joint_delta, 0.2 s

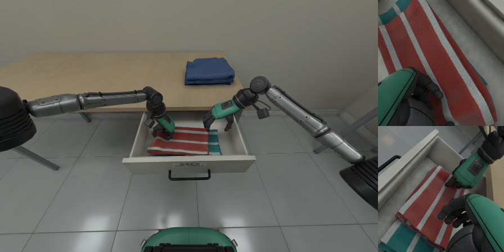R joints 64 41 -49 90 91 -78 -55, 534 -121 787, 0 1 -100, 0 100 1, 61, tips 15 9 124, 21 85 126, 4 85 125, -13 86 122, -27 88 109. L joints 100 31 -107 81 95 -65 -42, 546 136 713, 0 49 -87, 0 87 49, 24, tips 15 -21 124, 15 -77 125, 6 -43 74, -10 -40 66, -22 -39 60. Torso joints 160. Base. Head 0 35. Camera 189 0 1197, 66 0 -75, 0 -100 0

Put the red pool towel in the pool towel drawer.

R500500500500500500500501t500500500i500500500m500500500r500500500l500500500 L503503502502501497499508t500505500i500493499m500500501r500500501l500500499 B500500500
